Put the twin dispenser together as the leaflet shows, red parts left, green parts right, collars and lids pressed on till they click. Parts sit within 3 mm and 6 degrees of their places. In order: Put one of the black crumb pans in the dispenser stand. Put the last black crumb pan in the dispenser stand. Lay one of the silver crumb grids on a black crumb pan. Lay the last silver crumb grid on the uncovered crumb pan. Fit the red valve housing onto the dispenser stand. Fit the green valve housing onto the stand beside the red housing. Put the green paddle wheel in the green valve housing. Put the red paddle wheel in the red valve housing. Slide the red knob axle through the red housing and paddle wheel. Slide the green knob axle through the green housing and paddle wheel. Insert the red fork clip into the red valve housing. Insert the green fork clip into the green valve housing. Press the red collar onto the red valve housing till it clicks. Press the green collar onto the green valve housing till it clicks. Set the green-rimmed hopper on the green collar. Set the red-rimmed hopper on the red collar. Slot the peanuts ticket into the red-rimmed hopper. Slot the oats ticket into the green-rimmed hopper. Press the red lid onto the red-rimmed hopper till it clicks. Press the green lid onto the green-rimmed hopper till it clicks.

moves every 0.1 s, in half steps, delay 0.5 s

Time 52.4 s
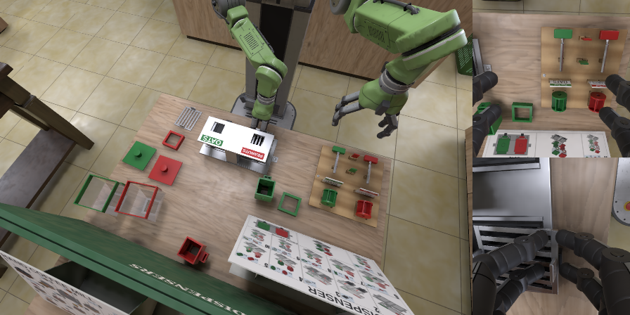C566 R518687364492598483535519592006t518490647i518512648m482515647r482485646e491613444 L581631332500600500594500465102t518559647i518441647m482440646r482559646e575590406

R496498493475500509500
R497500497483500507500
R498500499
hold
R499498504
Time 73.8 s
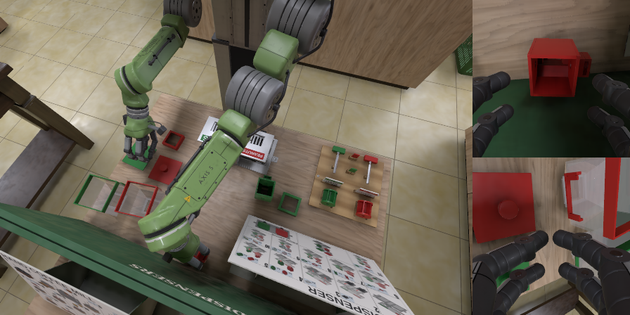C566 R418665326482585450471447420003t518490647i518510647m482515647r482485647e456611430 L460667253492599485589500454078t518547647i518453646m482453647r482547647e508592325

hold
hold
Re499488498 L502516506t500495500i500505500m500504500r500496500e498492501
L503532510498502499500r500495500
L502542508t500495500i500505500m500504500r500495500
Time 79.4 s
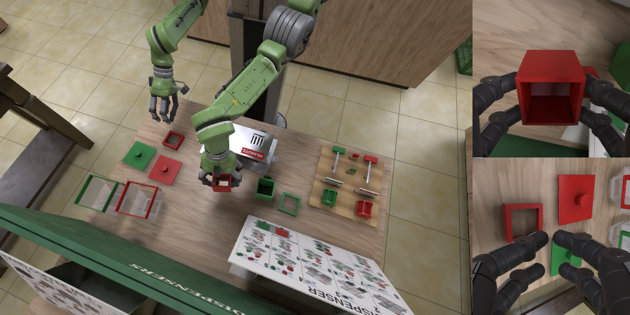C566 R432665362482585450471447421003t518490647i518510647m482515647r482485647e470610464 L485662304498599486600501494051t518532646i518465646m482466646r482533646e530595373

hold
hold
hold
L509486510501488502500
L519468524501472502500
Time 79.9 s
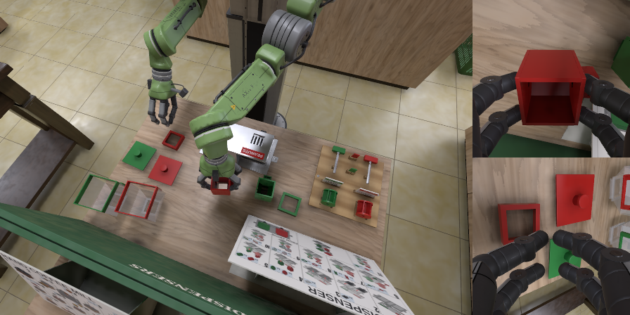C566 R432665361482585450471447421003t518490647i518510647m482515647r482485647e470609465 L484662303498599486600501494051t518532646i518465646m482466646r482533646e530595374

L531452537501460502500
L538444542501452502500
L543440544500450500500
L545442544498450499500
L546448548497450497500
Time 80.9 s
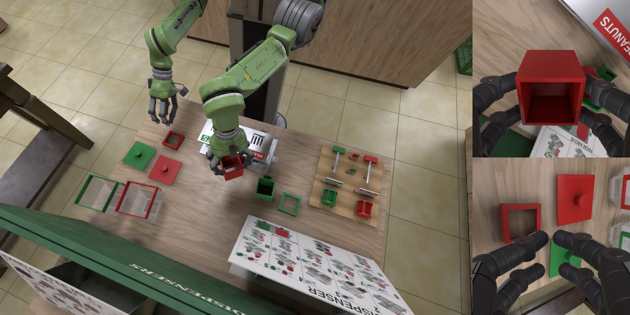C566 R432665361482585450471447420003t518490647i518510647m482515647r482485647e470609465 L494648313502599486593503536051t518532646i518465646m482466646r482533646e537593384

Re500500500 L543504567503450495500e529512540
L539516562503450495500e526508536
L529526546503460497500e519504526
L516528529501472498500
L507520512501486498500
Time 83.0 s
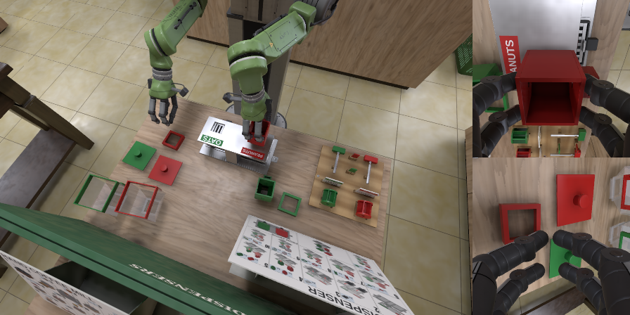C566 R432665361482585450470447420003t518490647i518510647m482515647r482485647e470609464 L514651342516599494536499593051t518532646i518465646m482466646r482533646e552595405

hold
hold
L501504502t500482495i500528492m500527492r500474492
Lt500501500i500501500m500501500r500499500
Li500499500m500499500r500501500
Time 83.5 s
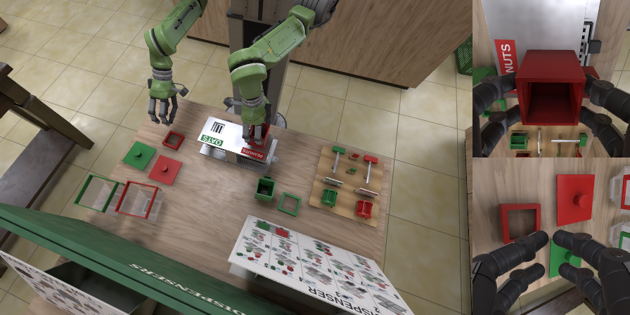C566 R432665361482585450471447420003t518490647i518510647m482515647r482485647e470609464 L514655342516599494536500593051t518532646i518465646m482466646r482533646e552596405

L501506502t500501500i500499500m500499500r500501500
Lt500501500i500499500m500499500r500501500
Lt500502500i500498500m500498500r500502500
Lt500509500i500492500m500492500r500509500
L502496501t500512500i500488500m500489500r500512500
L501474502i500492500m500491500r500510500
L500452500500502500500m500496500r500505500
L501444496502510501500m500499500
L504450491504520501500
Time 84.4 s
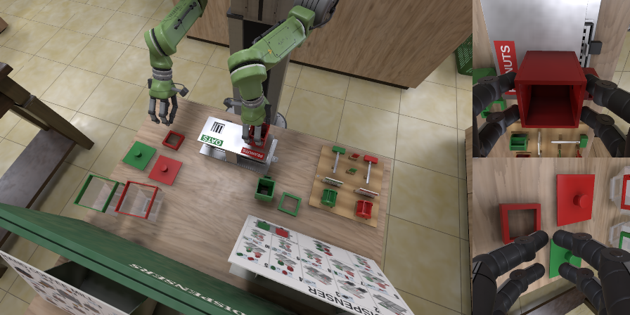C566 R432665361482585450470447420003t518490647i518510647m482515647r482485647e470609464 L514656342516599494536500593058t518536646i518462646m482463647r482536646e552597405

L505462474507540502500
L507476457507556504500
L510494444508566506500
Re500498500 L510508437507566504500e481526460
L509520431507564502500t500500501
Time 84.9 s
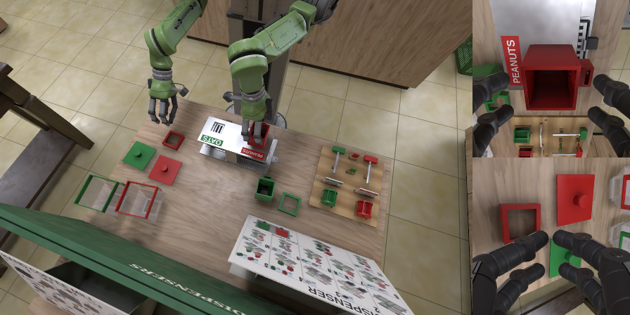C566 R432665361482585450471447420003t518490647i518510647m482515647r482485647e470609464 L514648341515599494538499592079t518547646i518453646m482453647r482547646e552594405

L508526428505560503500
L507534426504556501500
L508542428504554501500
L509544431504556501500
L508546438503558503500
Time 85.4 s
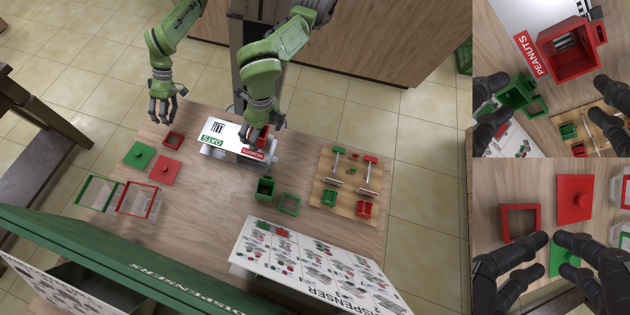C566 R432665361482585450470447421003t518490647i518510647m482515647r482485647e470609464 L516644330509599495576496565079t518547646i518453646m482453647r482547646e549595399

L508548444503558505500
L506550453504556507500
L506546467503546505500
L504540484501532504500
L501524496499516502500
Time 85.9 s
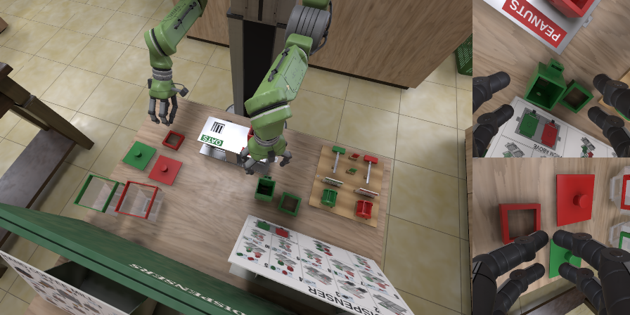C566 R432665361482585450470447420003t518490647i518510647m482515647r482485647e470609464 L518653311506600498598495519079t518547647i518453646m482453647r482547646e544600383

hold
hold
hold
L501500502
hold
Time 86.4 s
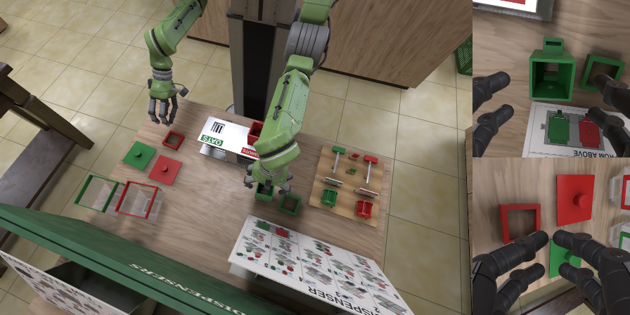C566 R432665361482585450471447420003t518490647i518510647m482515647r482485647e470609465 L519665300501600501597500475079t518547647i518453646m482453647r482547646e543602373

hold
L500500500
hold
L501500502
hold
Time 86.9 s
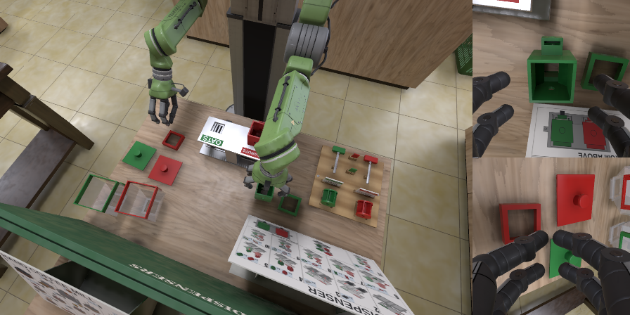C566 R432665361482585450470447420003t518490647i518510647m482515647r482485647e470609465 L519667300500600501596500473079t518547647i518453646m482453647r482547646e543603373

hold
L501516504t500496500i500505500m500505500r500494500
L502534506498500501500
L502544506t500496500i500505500m500505500
L501540502t500497500i500505500m500505500r500495500
L501530502t500496500i500505500m500505500r500495500
L501520502t500496500i500505500m500505500r500495500
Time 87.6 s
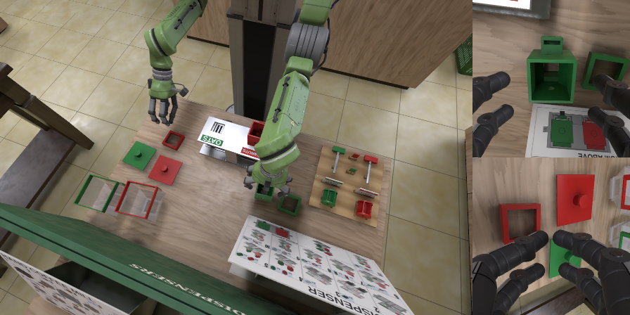C566 R432665361482585450471447420003t518490647i518510647m482515647r482485647e470609465 L519667300500600501596500473079t518547647i518453646m482453647r482547646e543603373

L501510502t500495500i500505500m500505500r500495500
Lt500495500i500505500m500505500r500495500
Lt500495500i500505500m500505500r500495500
L501496502t500495500i500505500m500501500r500500501
L501490502t500499500i500501500m500502500r500498500
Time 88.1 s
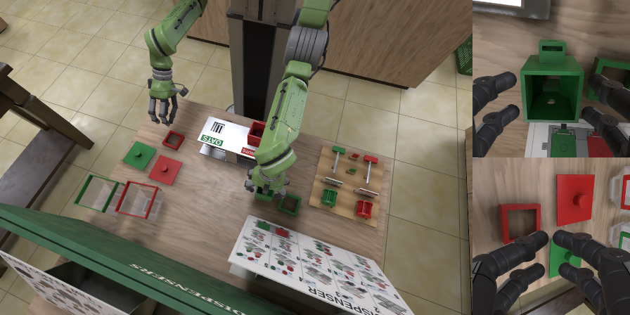C566 R432665361482585450471447420003t518490647i518510647m482515647r482485647e470609465 L519676301500600500596500473066t518542647i518460646m482460647r482539646e543605373

L501484502t500486496i500520495m500521495r500479495
L501474502t500472491i500539486m500540486r500460485
L501466502t500463485i500550476m500550476r500450476
L501462502t500465486i500549477r500451477
L501468502
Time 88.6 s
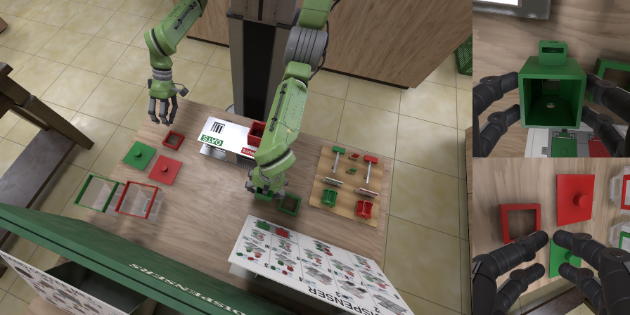C566 R432665361482585450471447420003t518490647i518510647m482515647r482485647e470609465 L519678301500600500596500473056t518536647i518465647m482464647r482536647e543606373

L501480502t500466487
hold
hold
hold
R488502495509492502500 L479482508
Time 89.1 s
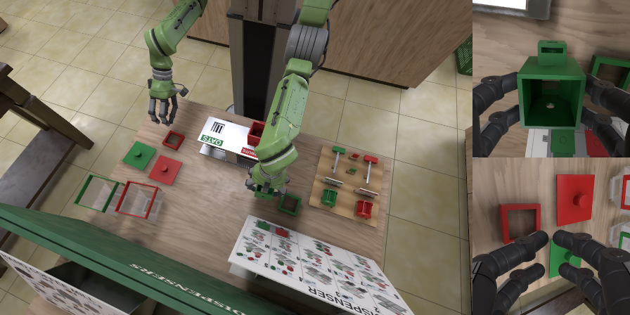C566 R432665361482585450471447420003t518490647i518510647m482515647r482485647e470609465 L519671301500600499596500473051t518533646i518466646m482466646r482533646e543604374

R476508488518484506500 L457462516498500501500
R463510477527476507500 L436444523496500501500
R458510474535470505500 L426436534497500503500
R454500469536462503500 L428432548497496503500
R457494472535456501500 L437434565496492501500
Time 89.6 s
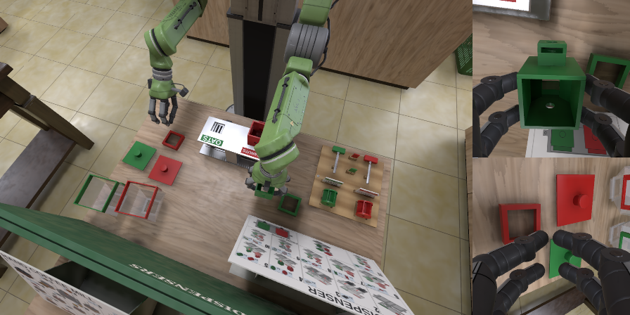C566 R431666361483586452472449419003t518490647i518510647m482515647r482485647e469609463 L518668301500600500596500473051t518533646i518466646m482466646r482533646e543603374

R457490480533452499500 L447442580498490501500
R456486491531452498500 L455450593500492500500
R453488504530454496500 L456458599502498499500e504492547
R454490512528458497500 L457464601504504499500e505496542
R460496515524466496500e466492451 L455472601506508498500e504488538
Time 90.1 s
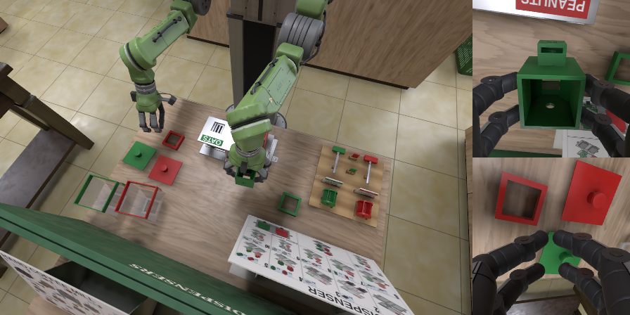C566 R422668355489595470497470405003t518490647i518510647m482515647r482485647e463611446 L502654309499600496597500475051t518533646i518466646m482466646r482533646e539600378

R472498512518476497500 L453480602506510498500e505486534
R486498508 L455492601506512498500
L459504594506514500500
R503498503500500500500 L471522570506514500500
L484532542504510501500
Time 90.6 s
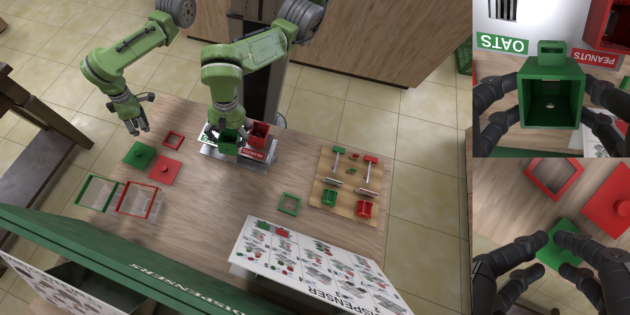C566 R410665355499600494535494407003t518490647i518510647m482515647r482485647e452608426 L490643332500600495597499477051t518533646i518466646m482466646r482533646e540598391

L494526518504506499500
hold
R500500500
L501498502501500502500
hold
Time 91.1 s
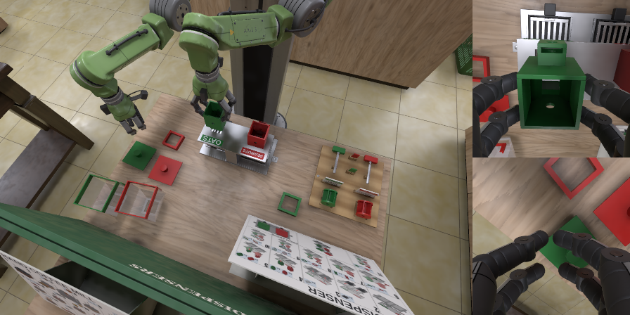C566 R408665356501600499542499409003t518490647i518510647m482515647r482485647e449607422 L480644354500600498594499466051t518533646i518466646m482466646r482533646e541598399

hold
hold
hold
R504498499
L502498501
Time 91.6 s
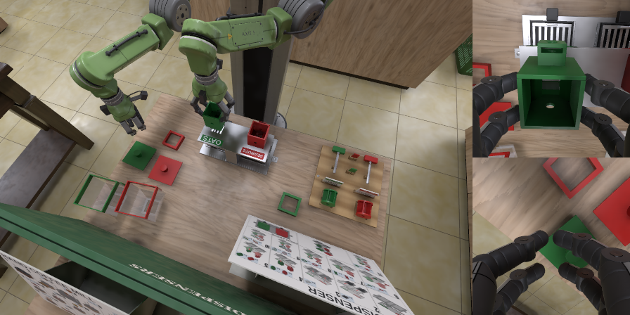C566 R407666356501600500542499409003t518490647i518510647m482515647r482485647e449607421 L479646355500600500594500465051t518533646i518466646m482466646r482533646e541598399

hold
R502500501
hold
hold
L502508499
L504516499
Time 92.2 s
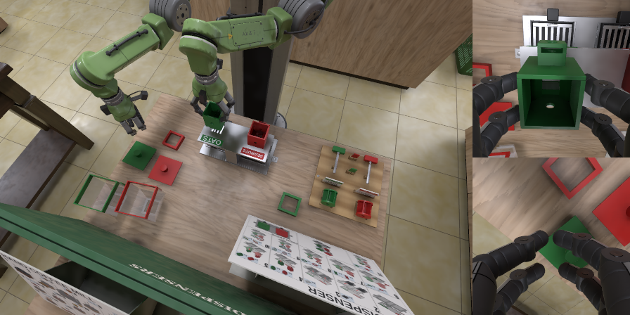C566 R408665356501600499542499409003t518490647i518510647m482515647r482485647e449607421 L479646355500600500594500465051t518533646i518466646m482466646r482533646e541598399

L504518499
L502516499
L501518502
L501520502
L502522501
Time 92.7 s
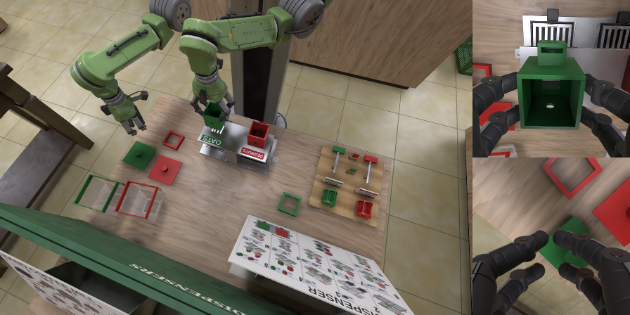C566 R408666356501600499542499409003t518490647i518510647m482515647r482485647e449607421 L479646355500600500594500465051t518533646i518466646m482466646r482533646e541598399

L502520501
L502516501
L502510501
L502504501
hold
